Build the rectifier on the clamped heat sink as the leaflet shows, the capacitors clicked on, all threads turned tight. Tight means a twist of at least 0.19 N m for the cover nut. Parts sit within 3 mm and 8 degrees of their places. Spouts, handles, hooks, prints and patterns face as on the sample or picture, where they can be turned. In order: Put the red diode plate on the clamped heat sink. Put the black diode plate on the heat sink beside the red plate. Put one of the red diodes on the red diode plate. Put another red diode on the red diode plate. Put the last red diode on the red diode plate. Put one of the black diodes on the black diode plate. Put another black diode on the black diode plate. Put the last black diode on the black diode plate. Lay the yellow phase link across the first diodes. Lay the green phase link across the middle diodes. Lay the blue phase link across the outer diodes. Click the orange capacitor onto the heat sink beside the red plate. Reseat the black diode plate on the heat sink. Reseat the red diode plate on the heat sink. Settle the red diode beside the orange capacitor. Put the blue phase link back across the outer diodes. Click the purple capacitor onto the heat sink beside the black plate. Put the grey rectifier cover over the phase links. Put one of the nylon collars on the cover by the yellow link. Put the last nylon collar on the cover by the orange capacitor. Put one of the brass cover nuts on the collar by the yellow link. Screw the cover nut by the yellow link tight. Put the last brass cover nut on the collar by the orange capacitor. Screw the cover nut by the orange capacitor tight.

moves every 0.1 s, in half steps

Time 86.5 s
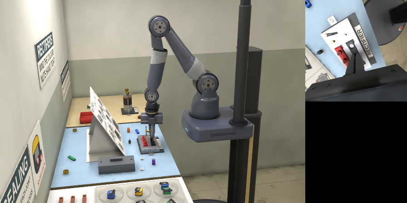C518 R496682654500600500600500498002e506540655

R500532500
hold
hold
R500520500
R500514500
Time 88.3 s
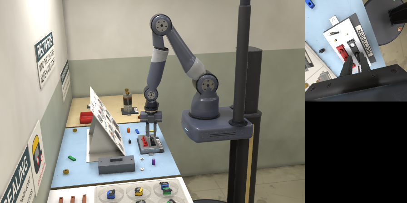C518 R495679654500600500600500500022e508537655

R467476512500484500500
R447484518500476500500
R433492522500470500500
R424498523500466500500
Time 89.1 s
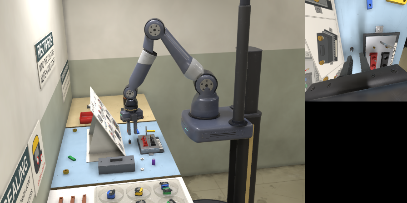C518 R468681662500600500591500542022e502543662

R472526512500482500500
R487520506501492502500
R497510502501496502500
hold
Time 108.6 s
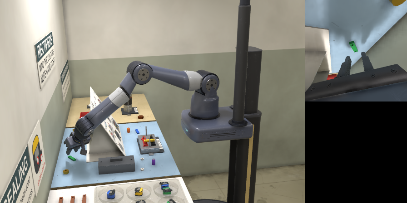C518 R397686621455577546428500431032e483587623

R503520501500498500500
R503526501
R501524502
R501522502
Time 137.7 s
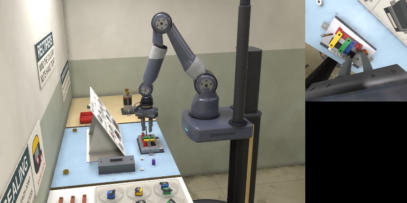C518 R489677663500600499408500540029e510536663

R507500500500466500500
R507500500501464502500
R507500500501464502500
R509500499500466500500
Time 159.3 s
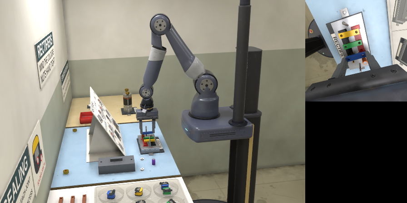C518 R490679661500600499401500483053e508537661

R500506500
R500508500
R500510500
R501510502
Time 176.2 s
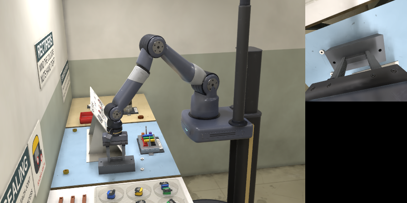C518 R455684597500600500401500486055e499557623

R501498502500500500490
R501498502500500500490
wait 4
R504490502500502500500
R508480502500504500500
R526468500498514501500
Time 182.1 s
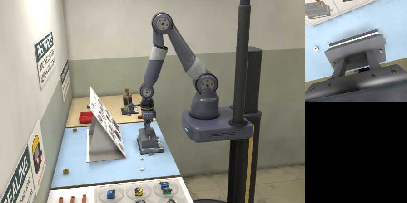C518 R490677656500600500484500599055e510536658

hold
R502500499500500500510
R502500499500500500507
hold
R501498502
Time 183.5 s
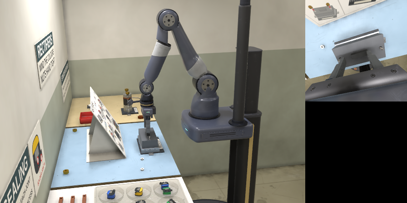C518 R489671652500600500484500599062e517532655

R488496412
R488504402
R490516398
R492524397
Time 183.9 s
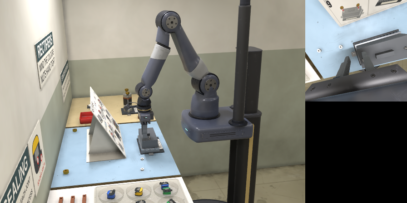C518 R486672631499600500484500599034e516534643

R495530398
R496532400
R496532400
R495532402
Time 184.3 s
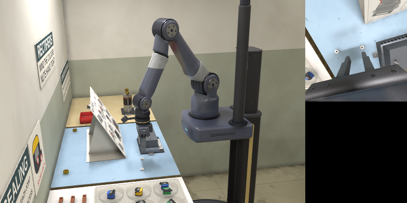C518 R485679609499600501484499599034e513542627

R498530413
R500528428
R501524454
R499518477
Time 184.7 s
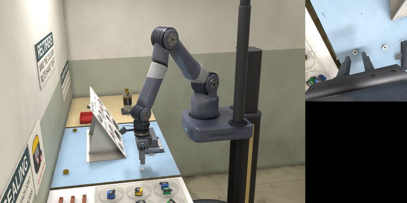C518 R485685593499600501484499599034e512549616

R500508493
R500502500
hold
hold
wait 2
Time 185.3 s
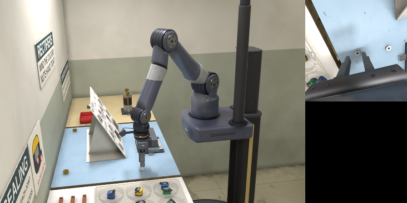C518 R484687591499600500484500599034e511550615

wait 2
R501498504
hold
R501498502
hold
R501500502
R501508504
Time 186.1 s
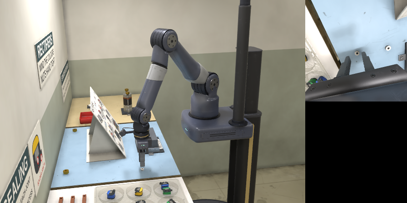C518 R484687592499600500484500599034e511550615

R502518506
R503526505
R502528503
R501524502
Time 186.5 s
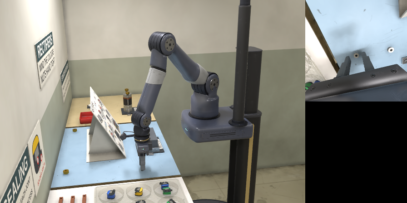C518 R485692592499600500484500599034e509554613

R501518502
R501510502
hold
hold
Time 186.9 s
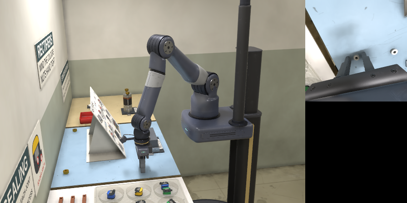C518 R485695592499600500484500599034e507556612

R501498502500500500466
hold
hold
hold
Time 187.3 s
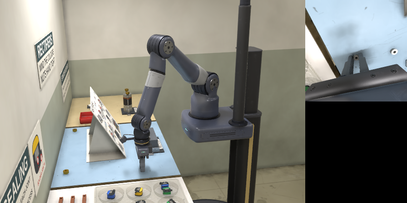C518 R485695592499600500484500599017e507556612

hold
hold
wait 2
R501490504
R501482509
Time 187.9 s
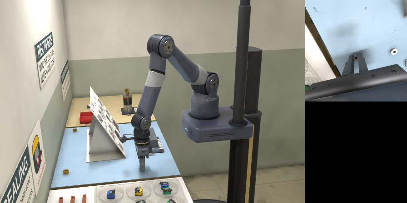C518 R485694592499600500484500599015e508556613

R505474523
R508468541
R510464563
R513460578
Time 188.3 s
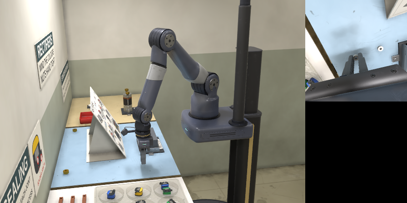C518 R486687601499600500484500599015e510549619

R515458584
R515456584
R516454583
R517454584
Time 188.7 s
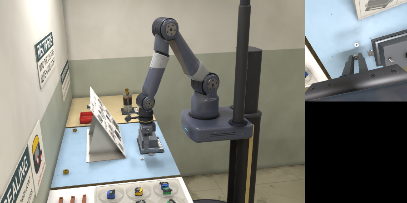C518 R489678619499600499484500599015e514539633

R515454581
R514456575
R512464562
R509474549
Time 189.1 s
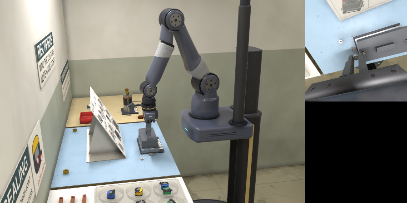C518 R493668635499600499484501599015e521530646

R505492530
R501504516
hold
hold
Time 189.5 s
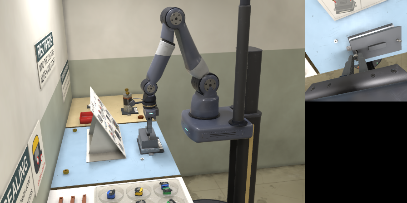C518 R493668639499600500484500599015e522530648

R501500502
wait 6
R502500499
hold
hold
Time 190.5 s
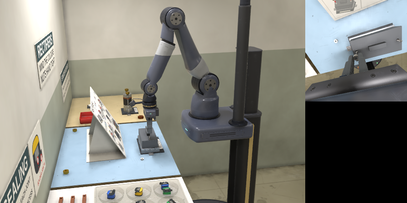C518 R493668639499600500484500599015e522530648

hold
R501508502
R502516503
R502520503
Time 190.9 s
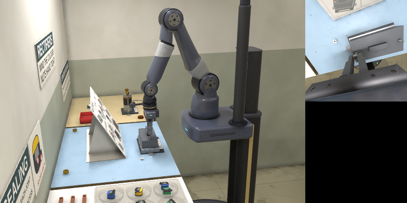C518 R493670639499600500484500599015e520531648

R502518503
R499514503
R497512502
R498514501
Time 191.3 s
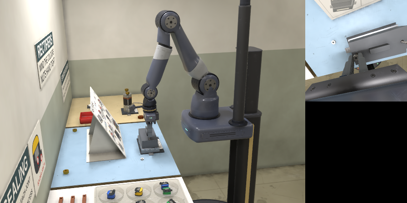C518 R493674639499600500484500599015e516533647

R501516502
R500516500
R501516502
hold
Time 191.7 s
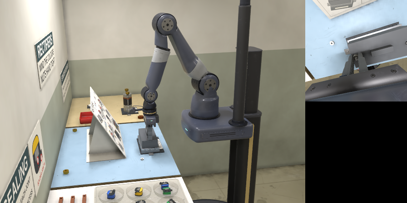C518 R493677639499600500484500599015e512536645

R501502502
hold
hold
hold
R500500500500500500510
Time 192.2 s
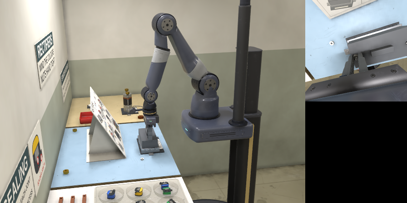C518 R493677639499600500484500599015e512536645

R500500500500500500507
hold
hold
hold
hold
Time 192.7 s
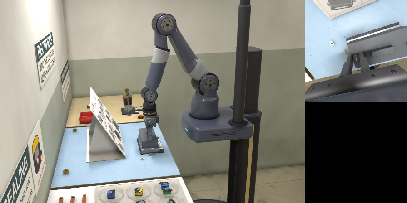C518 R493678639499600500484500599022e512536645

R501490502
R499480498500500500512
R488474489
R477476477500502500500
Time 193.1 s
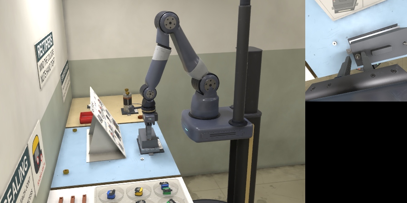C518 R491673637499600500485500599034e515534646

R472488458
R476504442
R480526434
R482544433
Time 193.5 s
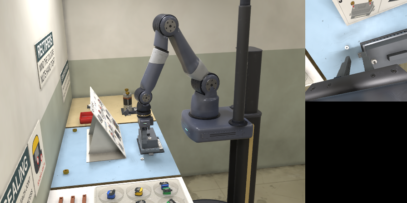C518 R486677624500600500485499599034e514537639

R485550445
R490546463
R496534479498498501500
R500520493
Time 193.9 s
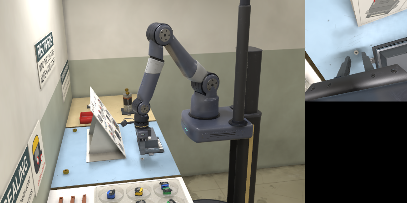C518 R484685617499600500485499599034e507545630

R500510500
hold
hold
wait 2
R501508502
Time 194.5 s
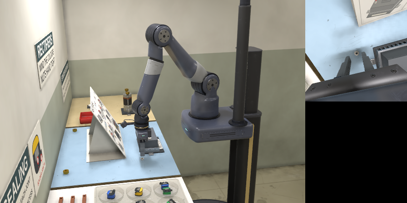C518 R484687617499600500484500599034e506547629

R501520502
R501528502
R501528502
R502524503
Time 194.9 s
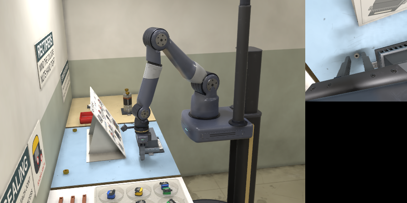C518 R484691617499600500484500599034e502551628

R501518502
hold
R501502502
R501498502500500500466
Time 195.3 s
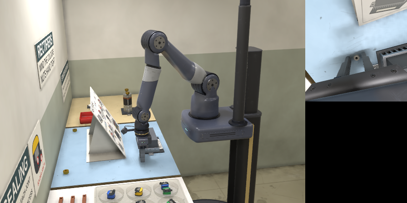C518 R484695617499600500484500599034e501553627

hold
hold
hold
hold
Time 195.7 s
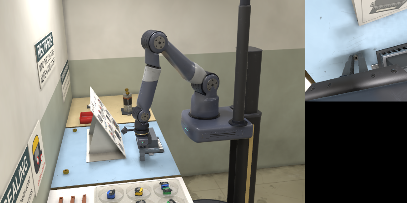C518 R484695617499600500484500599014e501553627

hold
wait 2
R501488502
R501472504
R502450511
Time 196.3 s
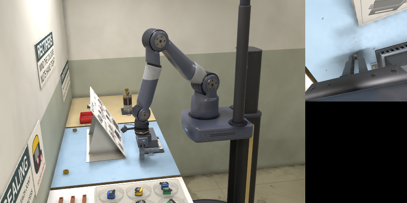C518 R484692617499600500484500599014e502551628

R505432523
R508424548
R510428570
R511442589
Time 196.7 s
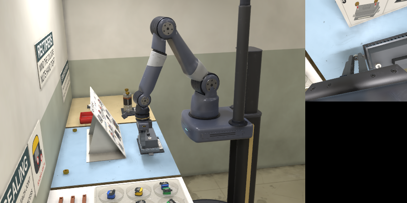C518 R485676627499600500484500599014e512538639

R508456600
R507470605
R507480608
R505486609
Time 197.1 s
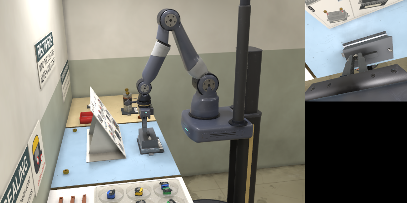C518 R487669646499600499484501599014e518531654

R505486609
R506488597
R505494580
R502504554
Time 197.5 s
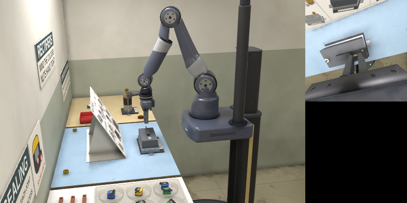C518 R488666669499600499484501599014e521530666

R500510529
R499508510
hold
hold
